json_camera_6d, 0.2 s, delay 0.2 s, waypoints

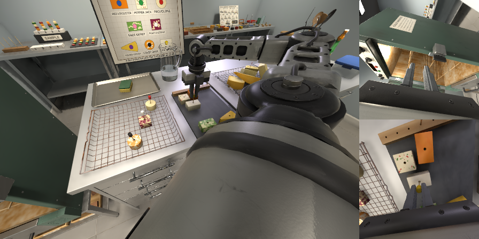R 69 -120 581, 0 68 73, 95 -23 21, 13. L -416 231 195, -80 -44 40, 0 67 74, 22. Base. Head -54 48. Camera 440, 0 -67 -74
{"right": {"position": [0.069, -0.120, 0.581], "rotation": [-0.316, -0.697, 0.643, 0.949, -0.232, 0.215], "gripper": 0.013}, "left": {"position": [-0.416, 0.231, 0.195], "rotation": [0.598, -0.595, 0.538, 0.001, 0.671, 0.741], "gripper": 0.022}, "base": [0.000, 0.000, 0.000], "head": [-0.934, 0.833]}

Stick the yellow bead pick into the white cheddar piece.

{"right": {"position": [0.069, -0.116, 0.585], "rotation": [-0.316, -0.698, 0.643, 0.949, -0.231, 0.215], "gripper": 0.074}, "left": {"position": [-0.416, 0.230, 0.196], "rotation": [0.597, -0.595, 0.539, 0.001, 0.672, 0.741], "gripper": 0.022}, "base": [0.000, 0.000, 0.000], "head": [-0.934, 0.833]}
